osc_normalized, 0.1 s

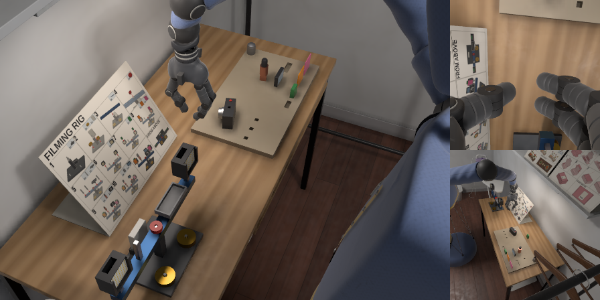R 747 -143 219, -2 -1 -100, -96 -29 2, 22, tips 0 -22 176, 15 22 178, -15 23 178. Base. Camera 21 590 1156, 43 -52 -73, -77 -64 0

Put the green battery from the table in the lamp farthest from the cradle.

[0.086, -0.118, -0.051, 0.000, 0.000, 0.000, 0.64, 0.000, 0.000, 0.000, 0.000, 0.000, 0.000, 0.000, 0.000, 0.000, 0.000, 0.000, 0.000]
